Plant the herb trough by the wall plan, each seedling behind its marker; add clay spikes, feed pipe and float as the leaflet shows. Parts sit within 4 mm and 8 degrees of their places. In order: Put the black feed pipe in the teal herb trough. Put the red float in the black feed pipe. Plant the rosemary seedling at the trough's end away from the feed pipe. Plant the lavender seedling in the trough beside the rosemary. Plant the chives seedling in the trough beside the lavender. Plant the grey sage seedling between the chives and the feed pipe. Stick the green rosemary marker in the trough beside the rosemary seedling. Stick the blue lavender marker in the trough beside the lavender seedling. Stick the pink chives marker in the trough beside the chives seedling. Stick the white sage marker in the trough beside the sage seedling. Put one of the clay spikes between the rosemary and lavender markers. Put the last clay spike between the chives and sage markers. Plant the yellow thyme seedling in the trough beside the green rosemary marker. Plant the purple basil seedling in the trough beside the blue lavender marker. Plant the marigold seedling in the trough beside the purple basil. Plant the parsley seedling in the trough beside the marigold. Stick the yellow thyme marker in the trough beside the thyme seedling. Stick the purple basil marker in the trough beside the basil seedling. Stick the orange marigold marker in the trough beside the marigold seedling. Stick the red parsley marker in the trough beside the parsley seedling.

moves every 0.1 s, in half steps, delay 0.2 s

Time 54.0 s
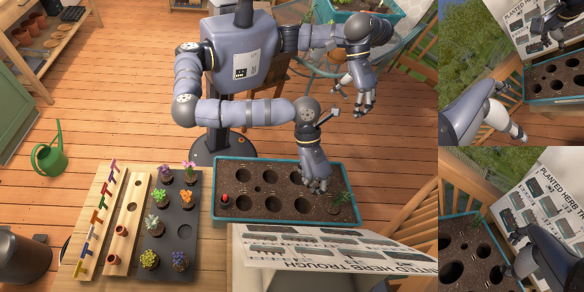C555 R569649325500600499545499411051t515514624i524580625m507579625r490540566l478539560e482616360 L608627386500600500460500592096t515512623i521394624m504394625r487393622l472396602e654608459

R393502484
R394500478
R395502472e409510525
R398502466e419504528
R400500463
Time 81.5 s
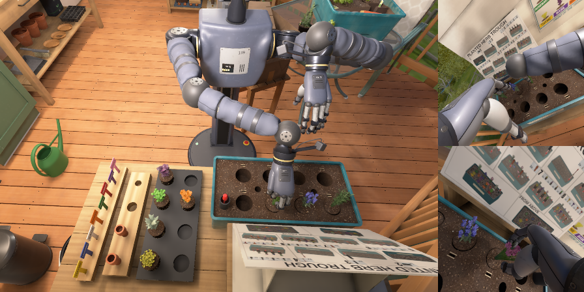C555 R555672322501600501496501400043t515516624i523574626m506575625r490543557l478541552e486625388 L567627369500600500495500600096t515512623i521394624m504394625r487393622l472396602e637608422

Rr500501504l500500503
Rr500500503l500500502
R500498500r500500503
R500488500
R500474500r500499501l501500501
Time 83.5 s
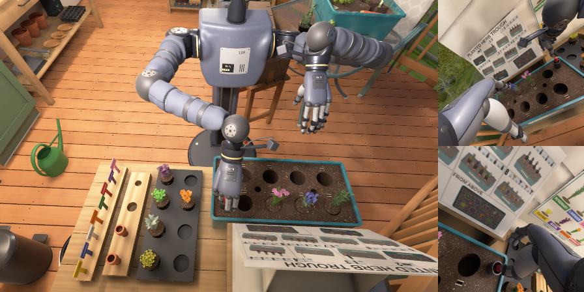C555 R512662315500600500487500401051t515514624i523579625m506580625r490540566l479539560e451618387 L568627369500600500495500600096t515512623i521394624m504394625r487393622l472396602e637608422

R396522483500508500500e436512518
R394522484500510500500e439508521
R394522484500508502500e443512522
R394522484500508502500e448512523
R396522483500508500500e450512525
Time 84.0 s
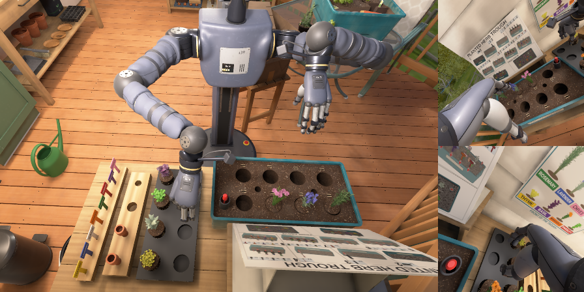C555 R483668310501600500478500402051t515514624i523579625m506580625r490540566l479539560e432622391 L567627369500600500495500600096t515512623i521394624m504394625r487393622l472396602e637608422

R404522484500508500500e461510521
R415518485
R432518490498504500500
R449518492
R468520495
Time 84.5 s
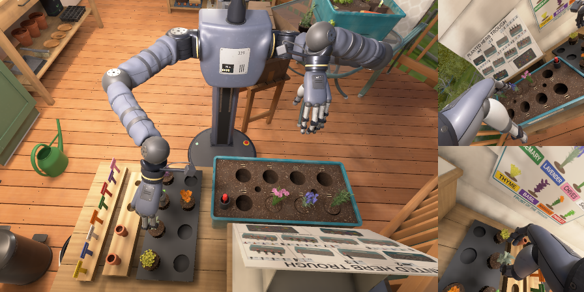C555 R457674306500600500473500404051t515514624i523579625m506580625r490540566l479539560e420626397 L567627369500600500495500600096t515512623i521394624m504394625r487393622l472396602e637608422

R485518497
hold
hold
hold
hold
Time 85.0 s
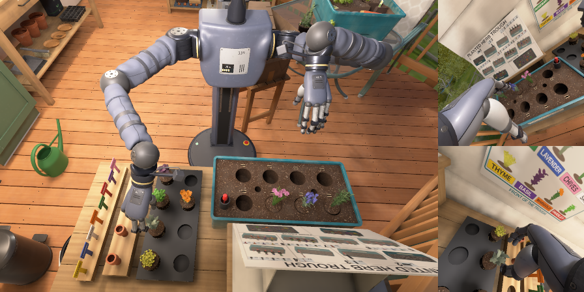C555 R451678305500600500472500404051t515514624i523579625m506580625r490540566l479539560e417628399 L567627369500600500495500600096t515512623i521394624m504394625r487393622l472396602e637608422

hold
R500508500t500499500i500502500m500502500
R498518500
R498534500502500502500
R498544500
R500544500
R500538500
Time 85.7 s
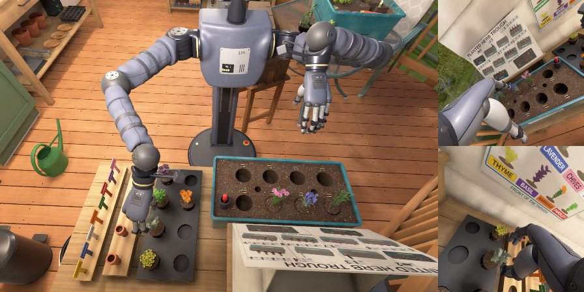C555 R451680305500600500472500404053t515513624i523581625m506581625r490540566l479539560e418630399 L567627369500600500495500600096t515512623i521394624m504394625r487393622l472396602e637608422

R500526500
R500516502
hold
R500502500
hold
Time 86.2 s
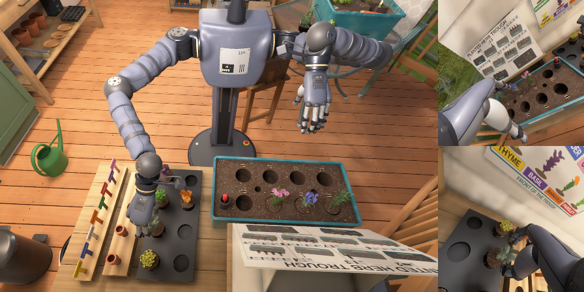C555 R451691305500600501472501404053t515513624i523581625m506581625r490540566l479539560e418634399 L567627369500600500495500600096t515512623i521394624m504394625r487393622l472396602e637608422

hold
Rt500505500i500496500m500496500
Ri500495500m500495500
Rt500505500i500495500m500495500
Rt500504500i500495500m500495500
Rt500504500i500495500m500495500
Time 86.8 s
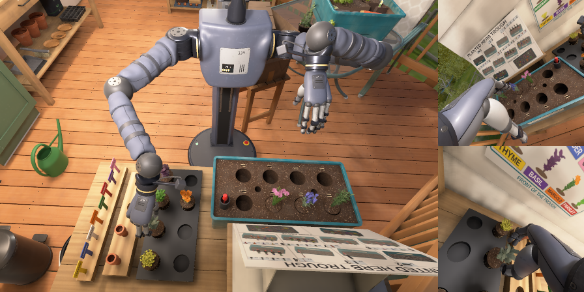C555 R451691305500600501472501404047t515516624i523578625m506578625r490540566l479539560e418634399 L567627369500600500495500600096t515512623i521394624m504394625r487393622l472396602e637608422

Rt500504500i500495500m500495500
Rt500504500i500495500m500495500
Rt500499500i500495500m500501500
Ri500495500m500501500
Ri500495500
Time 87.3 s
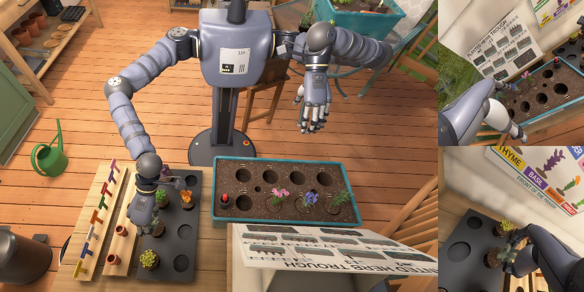C555 R451691305500600501472501404036t515520625i523571625m506572625r490540566l479539560e418634399 L567627369500600500495500600096t515512623i521394624m504394625r487393622l472396602e637608422

Rt501510498i500498499m500496499l500500499
Rt501517497i499496499m500493498r500500497l501500497
Rt501512498i499498499m500495499
Rt501511498i499495499m500494499r500500497l501501497
Rt501512498i499493498m500493498r500500497l501501497
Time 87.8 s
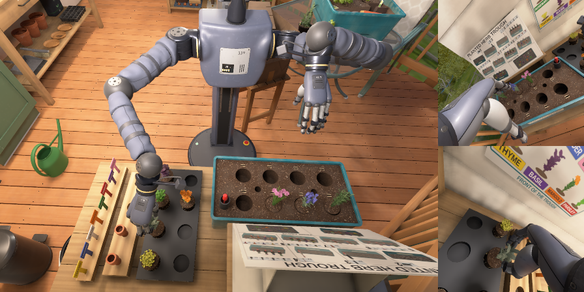C555 R451691305500600501472501404034t515521624i524568625m506572625r490540565l479539559e418634399 L567627369500600500495500600096t515512623i521394624m504394625r487393622l472396602e637608422

Rt501514497
Rr500500497l500500498
R500498500t501515497i499493498m500493498r500500497l500500498
R500488500m500492498l500500498
R502474502t501516497r500501497l500501498e498480500
R502456502i499492498
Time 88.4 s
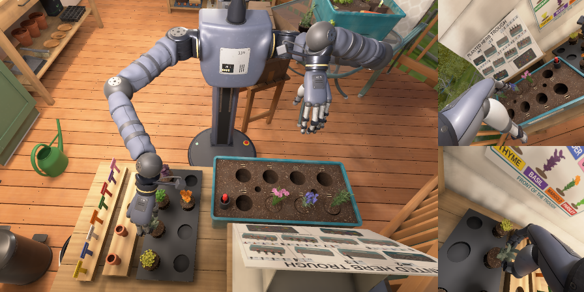C555 R451691305499600501472500404033t515522624i523568625m506572625r490540560l479540554e418634399 L567627369500600500495500600096t515512623i521394624m504394625r487393622l472396602e637608422

R500440500
R504424501500502500500t501518496i499491498m500490497r499501499l500501499
R511414504t501519495
R524414507500504500500r500502499
R537416509500506500500i499490497
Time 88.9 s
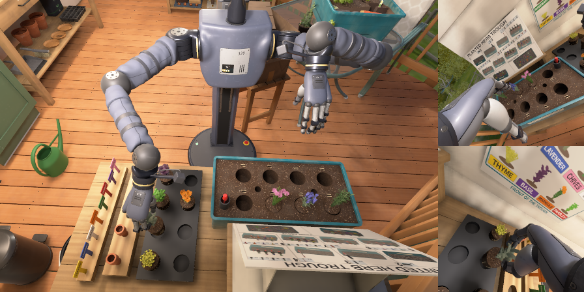C555 R451678305500600500471500404033t515522624i523568625m506572625r490541557l479541551e418628399 L567627369500600500495500600096t515512623i521394624m504394625r487393622l472396602e637608422

R549420510500506500500e528454488
R560422514500506500500
R573428517500508500500
R582436519500508500500
R588444520500506500500
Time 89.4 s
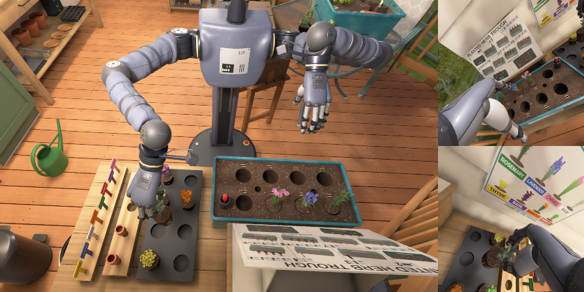C555 R462655307500600500467500406032t515522624i524568625m507572625r490543556l478542551e424617396 L567627369500600500495500600096t515512623i521394624m504394625r487393622l472396602e637608422

R592452521502506500500
R597458522502508500500e570468483
R597462524500508500500e573466487
R597464524500506500500
R597470522500506500500
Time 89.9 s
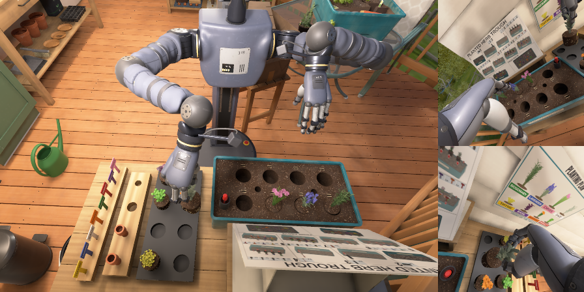C555 R487641313500600501460501408032t515522624i524568625m507572625r490543556l478542551e440609391 L567627369500600500495500600096t515512623i521394624m504394625r487393622l472396602e637608422

R591478522500506500500
R584490519500506500500
R573502517500506500500
R565514517500506500500e555498500
R556530515500504500500
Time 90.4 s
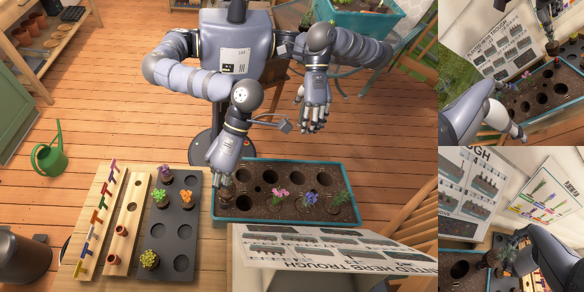C555 R512634319500600501454501411032t515522624i524568625m507572625r490543556l478542551e461604389 L568627369500600500495500600096t515512623i521394624m504394625r487393622l472396602e637608422

R550542512500504500500
R539560508500504500500t502519496m499489496
R528568506500504500500
R515566505
R507552503
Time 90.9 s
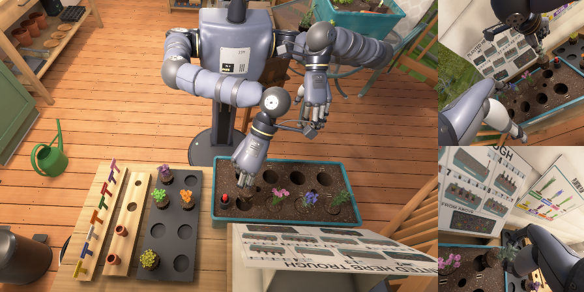C555 R527644322500600501450500413032t515522624i524568625m506572625r490543556l478542551e473608389 L568627369500600500495500600096t515512623i521394624m504394625r487393622l472396602e637608422

R500536502
R500522500
R500510500
hold
hold
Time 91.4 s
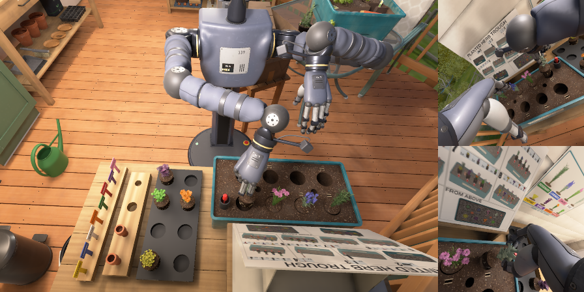C555 R529657323500600501449501414032t515522624i524568625m506571625r490543556l478542551e473614387 L567627369500600500495500600096t515512623i521394624m504394625r487393622l472396602e637608422

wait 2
R500504502498502502500
R500508502
R502514502499500504500e508500500
R500516500499500506500e509498502
R500522502
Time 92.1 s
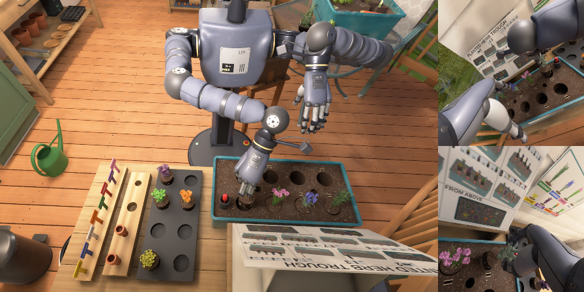C555 R529658323499600500449500414032t515522624i524568625m506571625r490543556l478542551e473615387 L567627369500600500495500600096t515512623i521394624m504394625r487393622l472396602e637608422

R500528500
R500538500
R498544500
R498542500
R500532500
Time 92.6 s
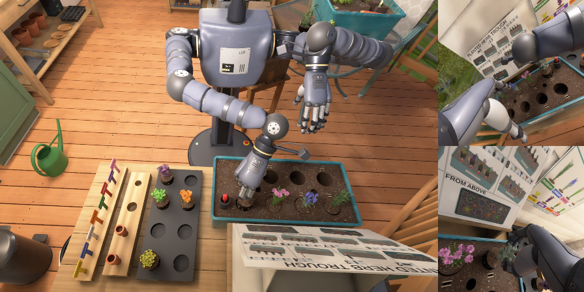C555 R530665323496600500449498414032t515522624i524568625m506571625r490543556l478542551e474618387 L568627369500600500495500600096t515512623i521394624m504394625r487393622l472396602e637608422

R500524502
R500514502
R500506500
hold
hold
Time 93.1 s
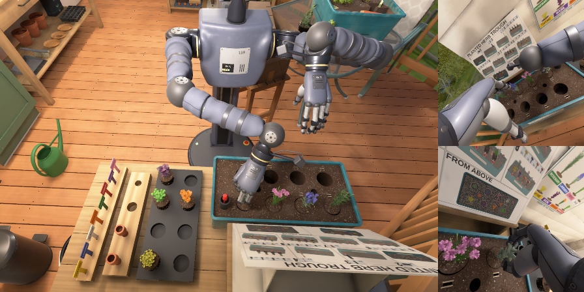C555 R529674323496600500449498414032t515522624i524568625m506571625r490543556l478542551e474622386 L568627369500600500495500600096t515512623i521394624m504394625r487393622l472396602e637608422

R500502500t501510498i499496499m500494498
Rt499500500i500499500m500499500
Rt500498500i500501500m500502500
Rt500497500i500503500m500503500
Rt500497500i500504500m500504500
Rt500493500i500510500m500508500r500499502l500499501
Rt500495500m500506500r500497503l501497503
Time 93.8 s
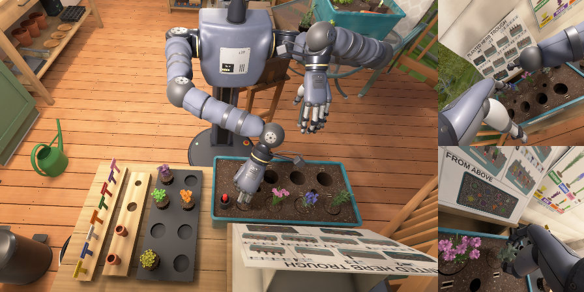C555 R529674323496600500449498414037t515520625i524569625m506573625r490543556l478542551e474623386 L567627369500600500495500600096t515512623i521394624m504394625r487393622l472396602e637608422

Rr500498506l500498505
Rr500499504
Rr500500503l500500502
R500492500m501500500r500500502l501500502
R498482500
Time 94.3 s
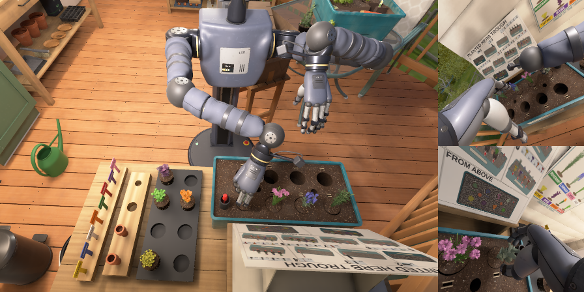C555 R529674323496600500449498414051t515514624i524579625m506580625r490540561l478539555e474623386 L568627369500600500495500600096t515512623i521394624m504394625r487393622l472396602e637608422

R498466500r500500502
R500450500r500500502l500500502
R496444501e501466504
R490452502r500500502l500500502
R470468502500502500500
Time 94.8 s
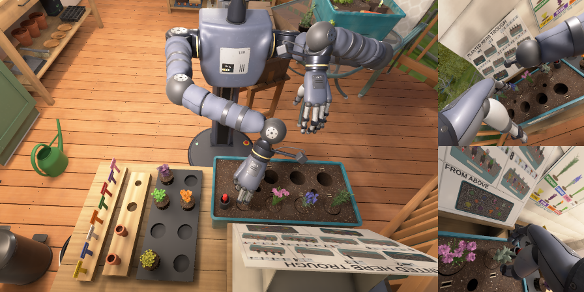C555 R529667323496600500449498414051t515514624i524579625m507580625r491540564l479539558e474619386 L567627369500600500495500600096t515512623i521394624m504394625r487393622l472396602e637608422

R443488502498506500500
R419506503496514499500
R403518504493522497500e415504502
R396524504491526498500e415506506
R395524506489526498500e420510507
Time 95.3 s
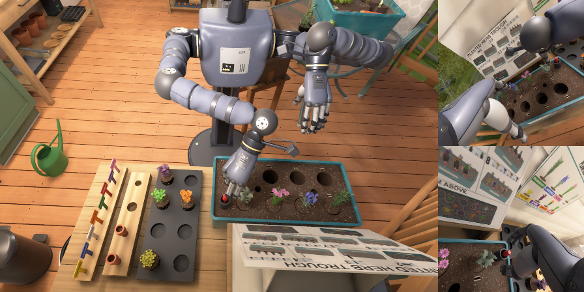C555 R521660324496600499446497416051t515514624i524579625m507580625r491540566l479539559e463615386 L568627369500600500495500600096t515512623i521394624m504394625r487393622l472396602e637608422

R395526506489528498500e419512513
R395524506489528498500
R397526506491528498500
R396526504491528498500
R395526504489528498500e436516524
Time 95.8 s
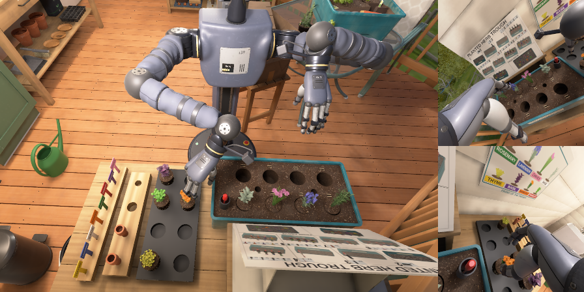C555 R489667325497599489425491435051t515514624i524579625m507580625r491540566l479539559e441618389 L568627369500600500495500600096t515512623i521394624m504394625r487393622l472396602e637608422

R395524506489528498500e438508527
R397524506489528498500
R397526506491528498500
R397526506491528498500
R396524504489528498500e452512533
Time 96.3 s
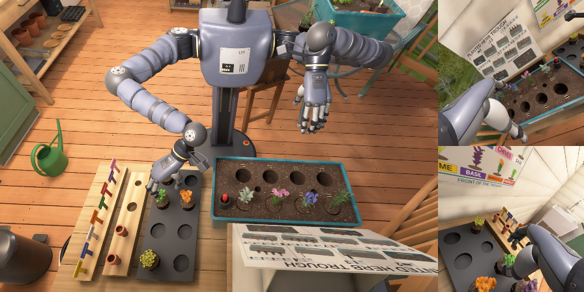C555 R463674325496598481411487455051t515514624i524579625m507580625r491540566l479539559e423623396 L567627369500600500495500600096t515512623i521394624m504394625r487393622l472396602e637608422

R397526506489528498500e454510534
R397524506489528498500e458512533
R397524506489528498500
R396526504489528498500
R401526505489524498500
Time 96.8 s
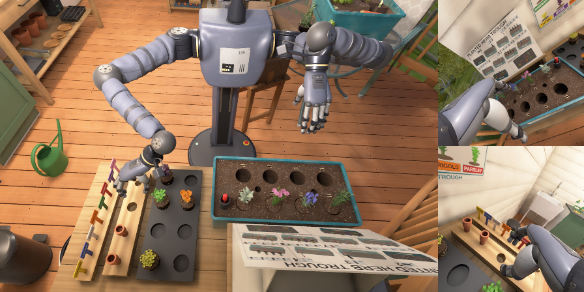C555 R435681327492596473403487482051t515514624i524579625m507580625r491540566l479539559e410627405 L567627369500600500495500600096t515512623i521394624m504394625r487393622l472396602e637608422

R411522505491520498500
R425518504494516499500e481502518
R439514503
R455508501498504500500
R470506502
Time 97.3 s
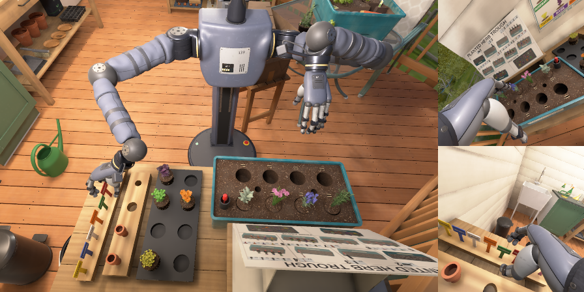C555 R406688328487593467401489506051t515514624i524579625m507580625r491540566l479539559e402631412 L567627369500600500495500600096t515512623i521394624m504394625r487393622l472396602e637608422

R484504501
hold
hold
hold
hold
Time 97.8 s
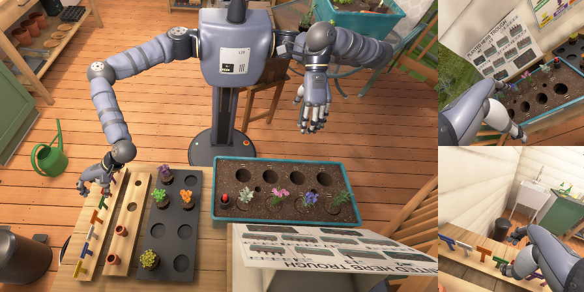C555 R399689328486593466401488508051t515514624i524579625m507580625r491540566l479539559e400631415 L567627369500600500495500600096t515512623i521394624m504394625r487393622l472396602e637608422

hold
R502506500t500509500i500492500m500492500
R506516499t500512500i500488500m500488500
R508528498t500512500i500488500m500488500
R508538498t500511500i500489500m500488500
R502540500500498498500t500501500i500499500m500499500
R496532501t501508498i499496499m499496498r500500498l500500499
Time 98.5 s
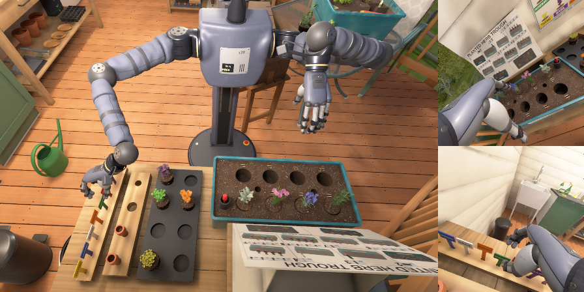C555 R400693328486593466401488508030t515524625i524569625m507570625r491540566l479539559e401633414 L567627369500600500495500600096t515512623i521394624m504394625r487393622l472396602e637608422

R492522502t500502500i500499500m500499500r499500500l501500500
R494514501t501507498i499495499m500495499r500500499l500500499
Rt501512496i499493498m500493498r500500497l500500498
Rt499500500i500501500m499500500r500500501l500500501
Rt500504500i500499500m500499500r499500500l501500500
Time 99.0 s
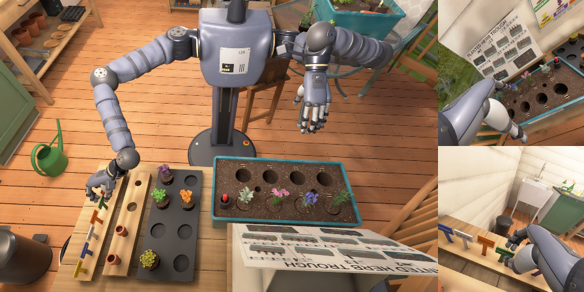C555 R399701328487593466401489507016t515532624i524563625m506563625r490540565l479539559e401636414 L567627369500600500495500600096t515512623i521394624m504394625r487393622l472396602e637608422

Rt499494503i501502502m500502502r500500503l500500502
Rt500501500i500499500m500498500r500500501l500501500
Rt500497501i500502501m500501501l500500501
Rt500502500i500497500m500497500
Rt500502501m500496501
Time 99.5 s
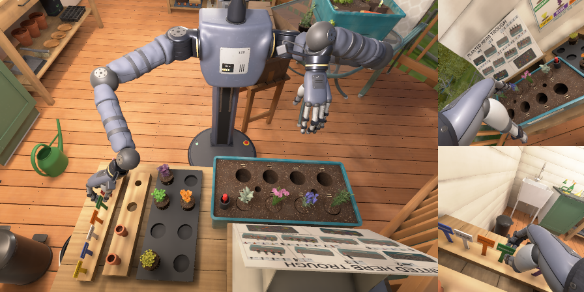C555 R399701328487593466401489507011t515535624i524561625m506561625r490540566l479539559e401636414 L567627369500600500495500600096t515512623i521394624m504394625r487393622l472396602e637608422

Ri500495500
Rt500503500i500495500m500495500
Rt500504500i500495500m500494500
Rt500504500i500495500m500494500
Rt500501500m500498500
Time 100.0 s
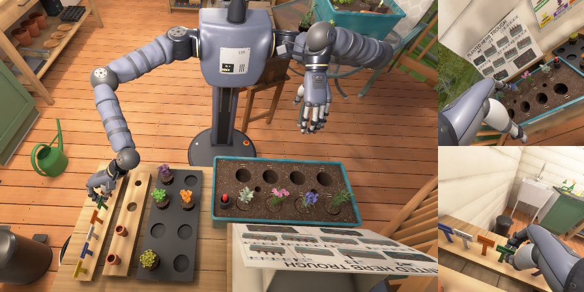C555 R399701328487593466401489507004t515537624i524557625m506556626r490540566l479539560e401636414 L567627369500600500495500600096t515512623i521394624m504394625r487393622l472396602e637608422

Rt500505498i499498499m500499498l500500499
Rt501511496i499497498m500497497r500500497l500500497
Rt501514495i499496498m500495497l501500497
Rt501512496i499495498r500500497
R500498500i499494498m499493497r500500497l501501497
